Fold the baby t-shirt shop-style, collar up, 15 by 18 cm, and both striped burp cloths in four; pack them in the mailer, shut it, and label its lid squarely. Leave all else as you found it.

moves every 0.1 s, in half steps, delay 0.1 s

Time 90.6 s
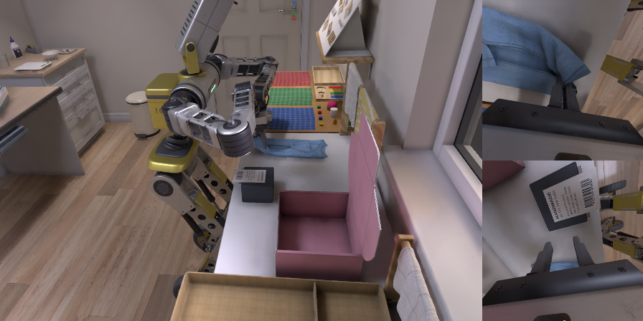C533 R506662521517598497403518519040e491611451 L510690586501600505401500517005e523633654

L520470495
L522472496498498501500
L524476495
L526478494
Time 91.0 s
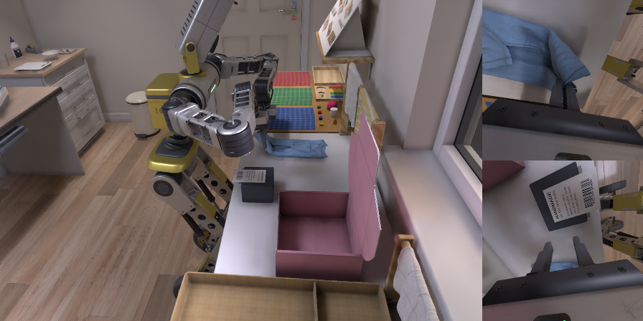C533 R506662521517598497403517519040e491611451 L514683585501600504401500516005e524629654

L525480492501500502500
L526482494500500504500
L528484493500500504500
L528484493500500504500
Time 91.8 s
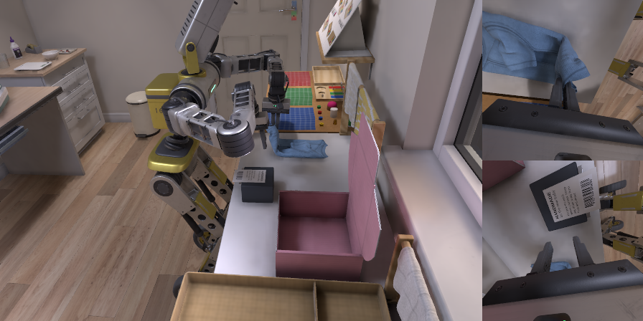C533 R506662521517598497403518519040e491611451 L527676582495600504401494516005e526625652

L531492491501500506500
L532494493500500504500
L532496493498500505500
L531498491498500505500
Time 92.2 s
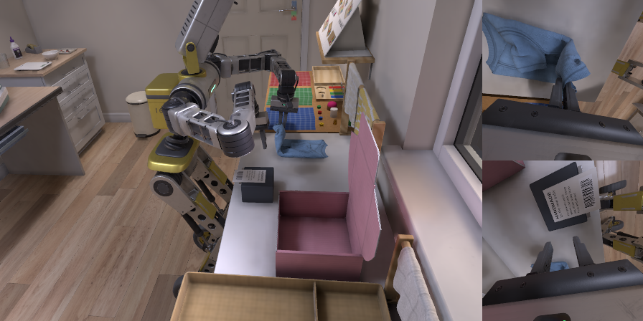C533 R506662521517598497403518519040e491611451 L534674580491599505402490516005e528625649

L531502491500500504500
L532504493500500504500e507496483
L532504493501500506500e508496480
L534504492501500506500e508500480
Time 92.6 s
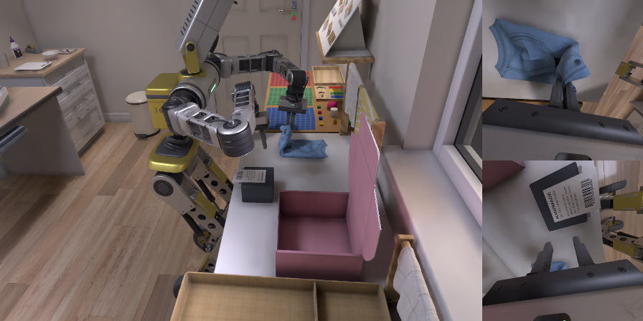C533 R506662521517598497403518519040e491610451 L542674578486599504402485516005e529624645

L532508493500500504500e508500480
L532506493500500504500
L530506492500500504500
L530510492501500506500
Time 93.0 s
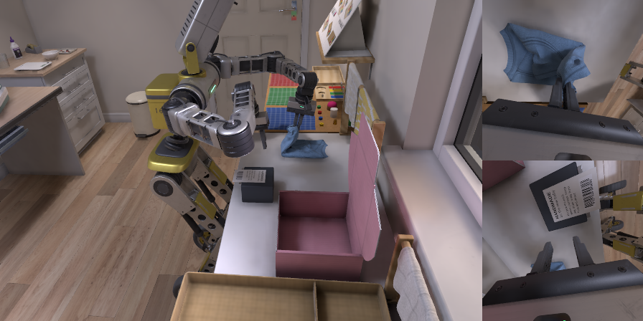C533 R506662521517598497403517519040e491611451 L549676576482598504403481516005e531624640

L528512493501500506500
L528516493500500504500
L528520493500500504500
L526522494499498507500
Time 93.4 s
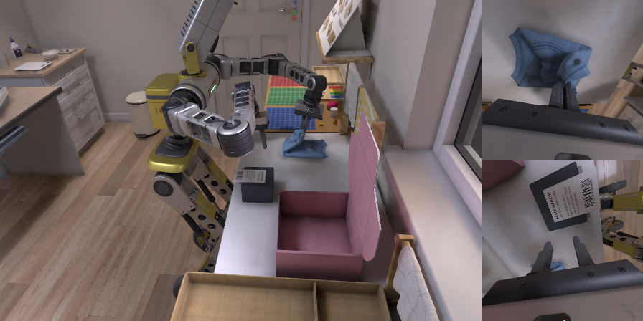C533 R506662521517598497403518519040e491611451 L555679575477597505404477516005e532626635

L523524493499498507500
L520526495501500506500
L516528496501500506500
L513528498501500506500
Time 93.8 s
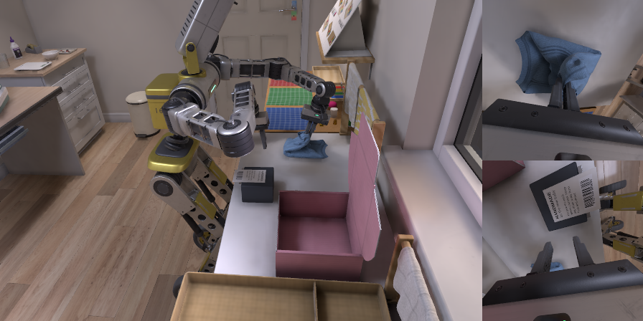C533 R506662521517598497403518519040e491611451 L559684574472596505405472515005e533628631

L510530497501500506500
L508528498500500504500
L506526499500500504500
L504520498500500504500
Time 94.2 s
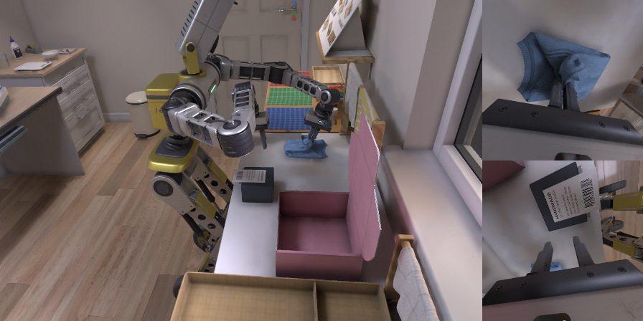C533 R506662521517598497403517519040e491611451 L562690573468595505406468515005e533632626

L502514499502500504500
L500508500
hold
hold
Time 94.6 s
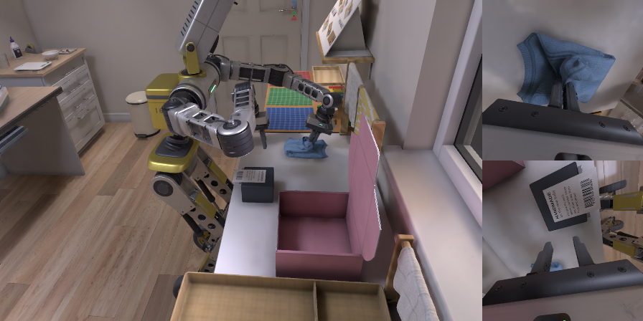C533 R506662521517598497403517519040e491611451 L562693573466594506407466515005e533633624

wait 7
L502496499500500500522
L506492499500500500524
L516490496
L522490496500500500503
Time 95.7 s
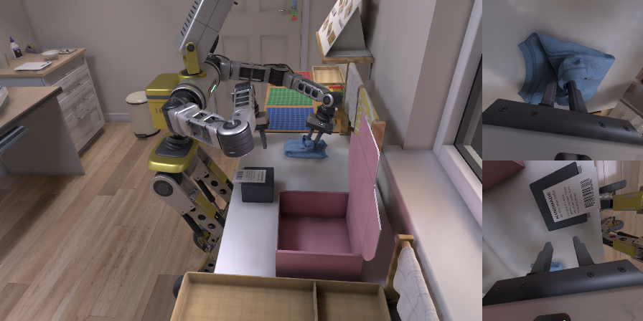C533 R506662521517598497403517519040e491611451 L562692573467594506407466515029e533633624

L521486496499496498500
L515480499500494496504
L509472500502490490500
L506464499503486487503
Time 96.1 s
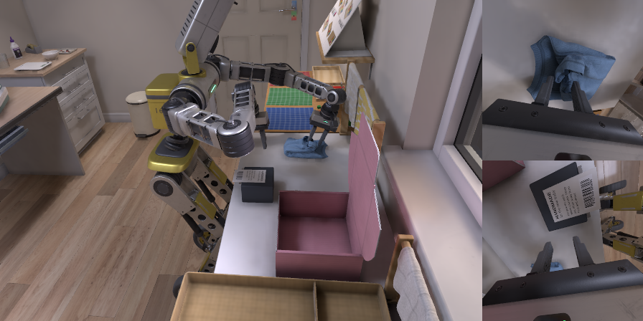C533 R506662521517598497403517519040e491611451 L567688572469595505406468512036e534630622

L504462498503486487500e500476522
L502466499503486487503e500472522
L500474500502480490500e499484521
L498482501503474492503e498492519
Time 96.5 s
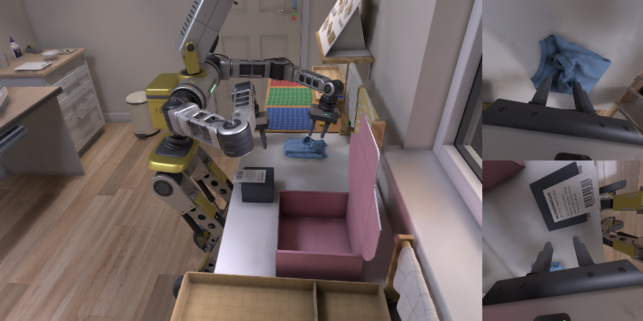C533 R506662521517598497403518519040e491611451 L568681572477597504403477502042e534626625

L490488503505468493500
L482488504506466495504
L476490505504464496500
L471492505505462497503
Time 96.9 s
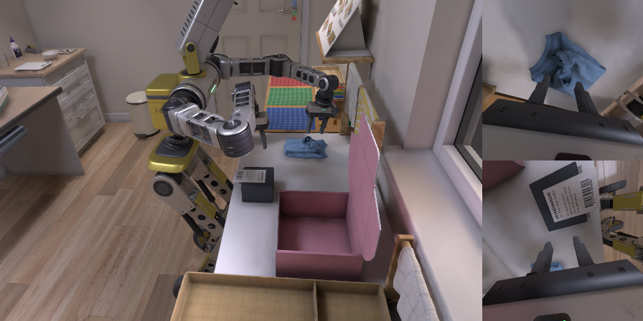C533 R506662521517598497403517519040e491611451 L565678573482598502404483476049e533624632

L467494505507464496500
L466496508507464496503
L466496508504462496500
L470498506504462496500
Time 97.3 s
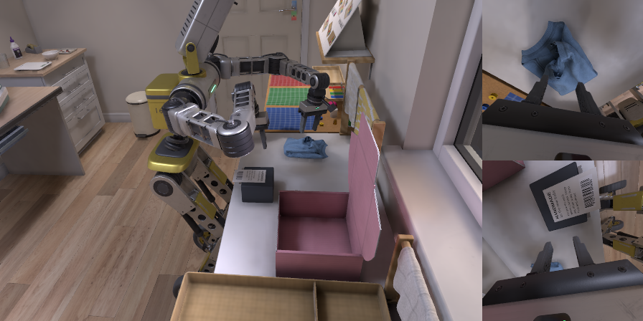C533 R506662521517598497403517519040e491611451 L558676574485599502415488449055e532624638

L474500506505464497500e496492515
L478500504506464499500
L480502505506462499500
L482504504504462500500
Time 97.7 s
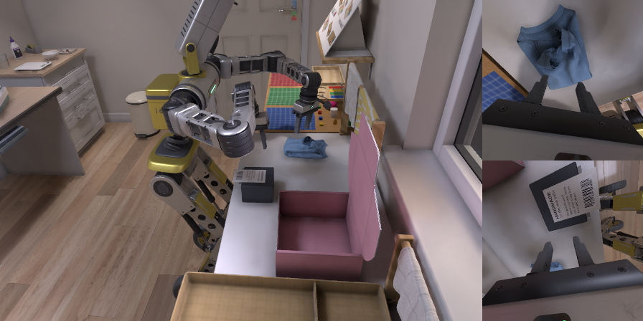C533 R506663521517598497403517519040e491611451 L552676576487599502432493427055e531624641

L484508504504462500500
L484510504504462500500
L484512504506464499500
L484512504506464499500
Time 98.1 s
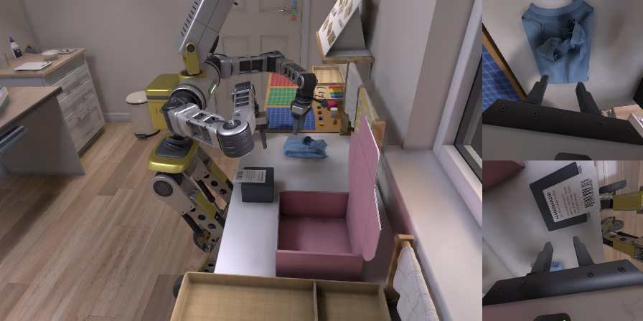C533 R506662521517598497403517519040e491611451 L548678576487599502456496410055e530625643

L486512503504466500500
L490510503503472501500
L495508503503480501500
L496506502502486499500
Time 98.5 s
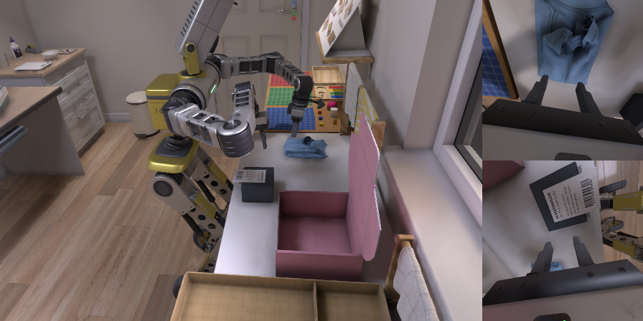C533 R506662521517598497403517519040e491611451 L546680577486599502478499402055e530626644

L497504499502492499500
hold
hold
hold
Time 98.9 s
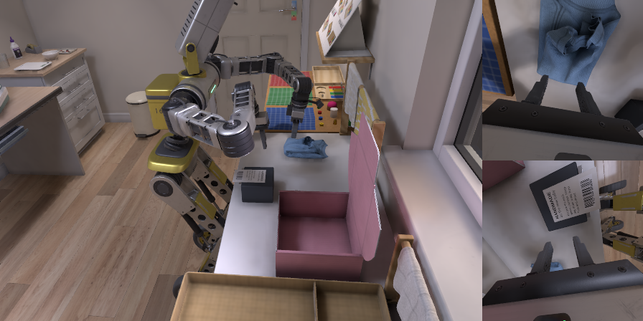C533 R506662521517598497403517519040e491611451 L545681577487599503484500401055e530626644

L500504500498500501497
L502508499499500503492
L503512501
L504514498502500504492
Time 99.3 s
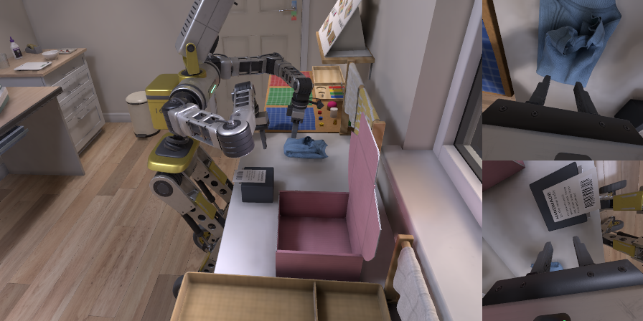C533 R506662521517598497403517519040e491611451 L545682577486599502484500401047e530627644

L505518497501500506500
L505520497501500506492
L505520497501500506500
L508518498500500504500
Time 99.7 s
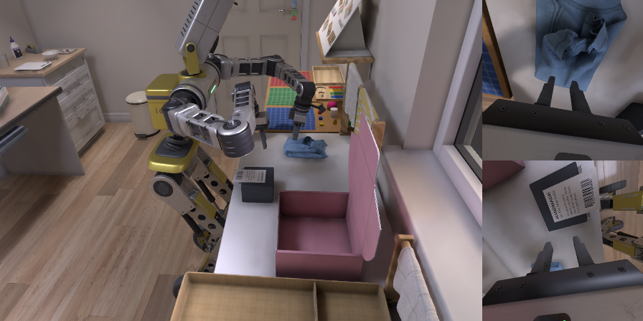C533 R506662521517598497403517519040e491611451 L546686577482598503484500401031e530629642

L510518497499500503500
L512518496501500502497
L514518497
L516516496
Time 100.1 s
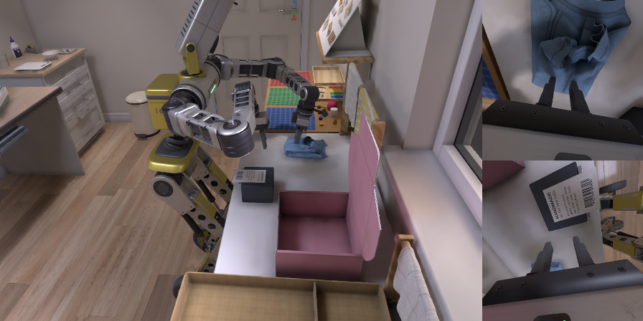C533 R506662521517598497403518519040e491611451 L548690576479598503484500401028e530631640

L519512497e502500490
L518510496499500498505e504496489
L518508496
L521504496500500500509
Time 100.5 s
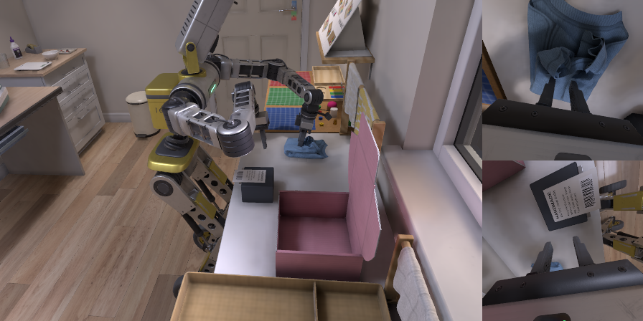C533 R507662521517598497404518519040e491611451 L552693575479598503484500401028e531631637

L522502496
L522502496500500500513
L522502496
L522502496500500500509
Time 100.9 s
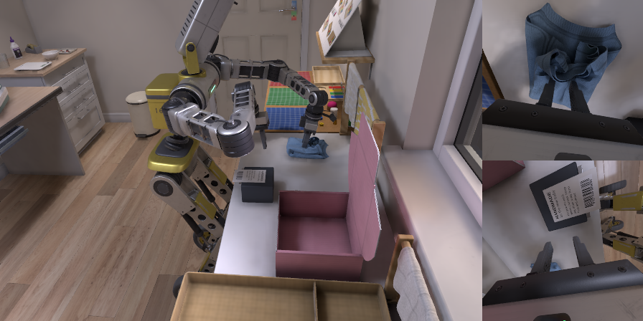C533 R506662521517598497403518519040e491611451 L557694574479598503484500401036e532632634

L522502496
L523502497499500498506
L522502496
L522502496500500500506
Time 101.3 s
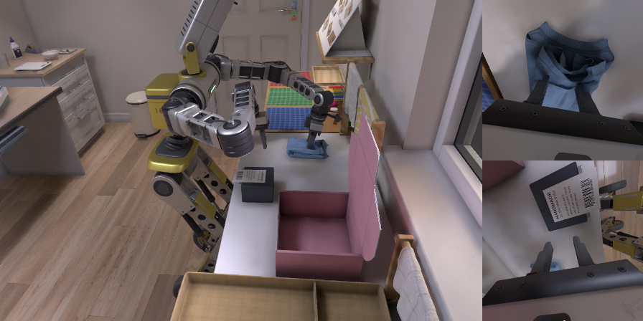C533 R506662521517598497403518519040e491611451 L562694573479598503484500401051e533632631

L524502495
L524502495500500500506
L524502495
L522502496500500500505
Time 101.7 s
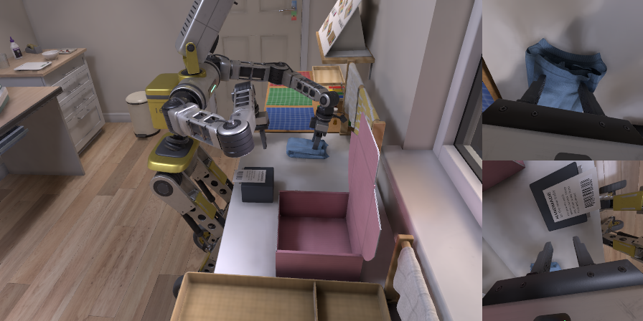C533 R506662521517598497403518519040e491611451 L568695572479598503484500401063e533632625

L519502497
L517500498
L514496497
L512490496
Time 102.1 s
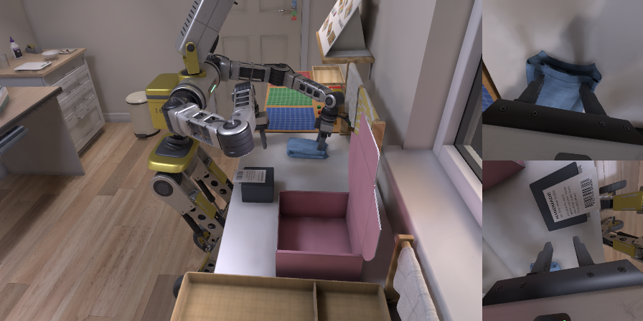C533 R506662521517598497403517519040e491611451 L572695572479598503484500401068e534632621

L511482499
L511476499
L508476498
L505474497
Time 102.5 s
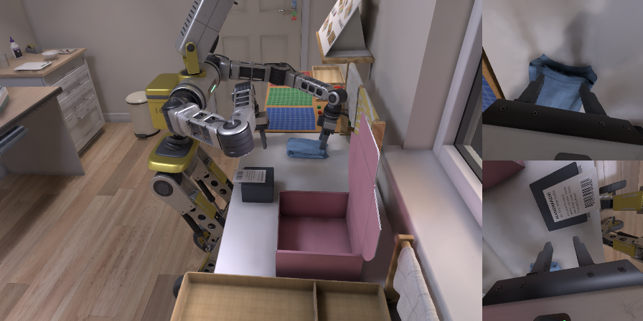C533 R506662521517598497403517519040e491611451 L574691571479598503484500401068e534630619

L504476498499500498500
L503478501496500497497
L501480502495498498500
L499480503493498499500e501486520
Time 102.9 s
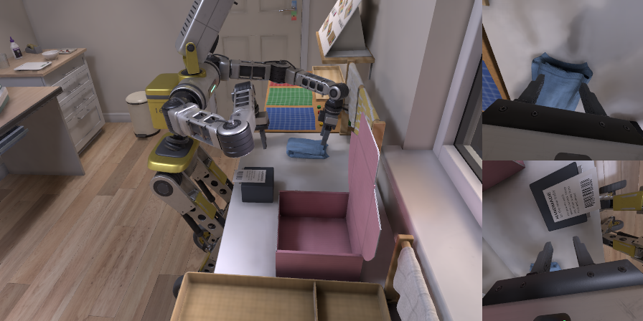C533 R506662521517598497403517519040e491611451 L575686571480598502484499401068e534628620

L497480504493500499500
L496480504495500498500
L496480506494498496500
L495480507492498497497
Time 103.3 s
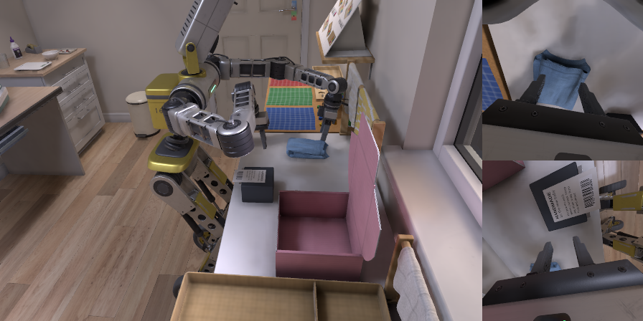C533 R506662521517598497403517519040e491611451 L574682572481598497484494401065e534625625

L493480508493498499500
L493482508495500498500
L491484509495500498500
L491486509495498498500
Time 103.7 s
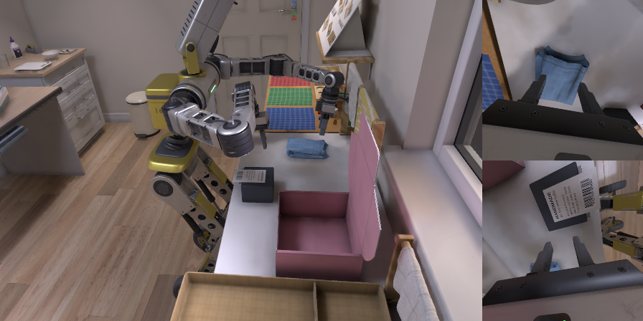C533 R506662521517598497403517519040e491611451 L573677574483598491485489402062e533624633

L492488506496498500500
L495492503497500499497
L497496504498500501497
hold
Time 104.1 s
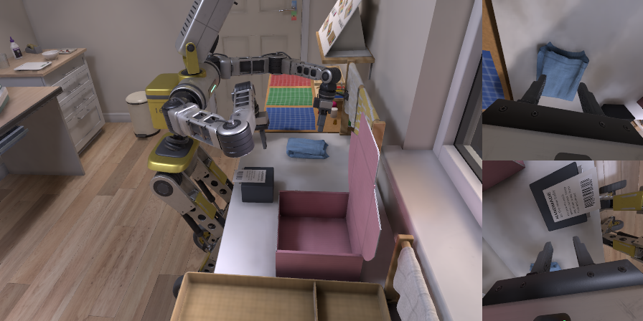C533 R506662521517598497403517519040e491611451 L571674575484598488486486402059e533624636

L500502500500500500500
hold
hold
hold
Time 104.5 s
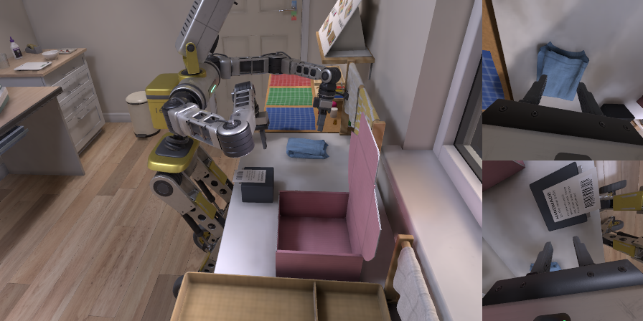C533 R506662521517598497403517519040e491611451 L571675575484598488486486402059e532624636

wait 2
R502500508 L499496503
R504502516501500497503 L496494506501500497500
R508504525500500496500 L494490510501500493500
R508504534499500494504 L493486513500500491497
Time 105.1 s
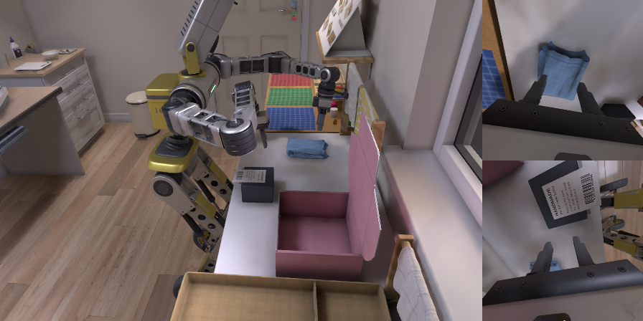C533 R507663523518598497404519519043e493611452 L571674576486598488486486402059e532624637

R513506543498500492500 L494482514500500491500
R514508546499500489500 L493480517502500490500
R514510546499500489500 L491478518502500490500
R514512546500500491503 L493476517501500488497
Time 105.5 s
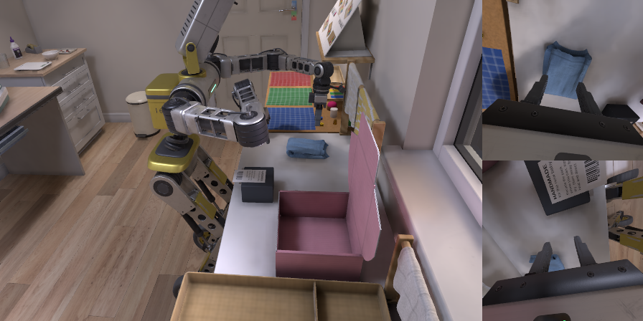C533 R510664533525597496405525519044e501610462 L569670579493599489485488402056e531622642

R514512546500500491500 L494476519501500488500
R514512546499500489500 L494476519500500491500
R513514545497500490500 L496474520500502491500
R515514544499500489503 L498474519502500490496
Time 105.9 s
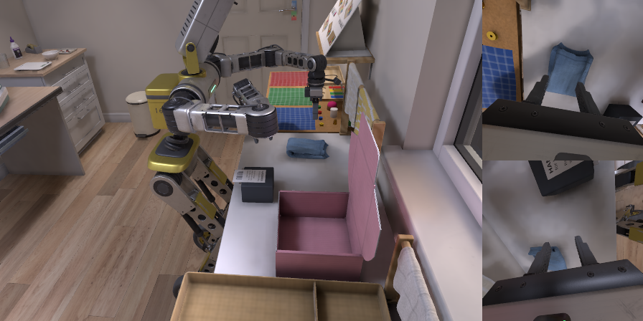C533 R513668544533594494408533519047e511611477 L568663584502599489483490402053e528619650

R515514544499500489500 L498474519503500487500
R517516543498500487500 L500472518502500486500
R518518545496498484500 L501470520502500486500e487478522
R518518545497498481500 L501468520502498486497
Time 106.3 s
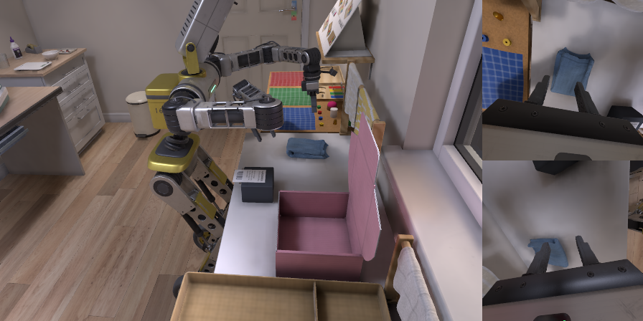C533 R517671553540591493411541519050e514612486 L568658587511599491483493402049e526617653

R518520545497498481500 L501466520501498484500
R518524545496498484500 L504466521501500484500
R520526544496498484500 L504466522501500484500
R522526543497498481500 L502464521501500484496
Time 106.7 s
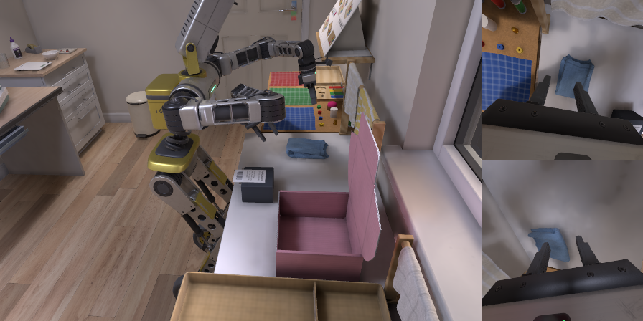C533 R522676564554584491418554515050e517614503 L568650593525597492483496402046e522613659

R520524539497498481500 L504462521501498484500
R519524538496498482500 L504462521502498486500
R521526532496500484500 L505460520501498484500
R520526526498498483500 L505458520501500484500
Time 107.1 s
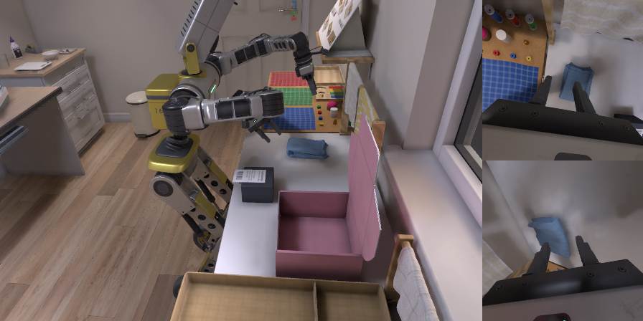C533 R526682572565575489426566513050e517617516 L569641597537593493483499401042e518610664

R520524521499498485500 L506456517500500482500
R520522517498500487500 L508456516498500479500
R522522513498500492500 L508454516497500477500
R525524510498500492500 L508452516497500477500
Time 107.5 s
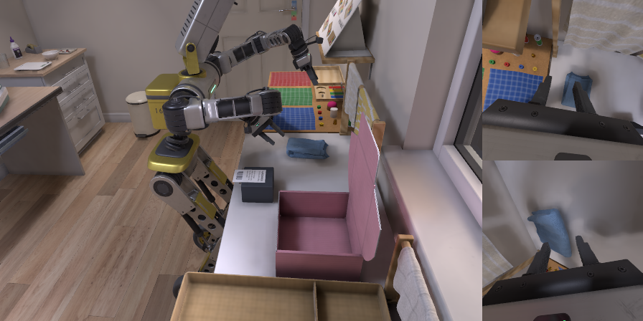C533 R531687576572569488432573512050e516619522 L571631601551586492483500401042e515608667

R524522508499500494500 L506454513496500479500
R521518505499498494500 L505460511496500484500
R514512502 L505468506498500487500
R510508502501500497500 L504478504499500489500e490488507
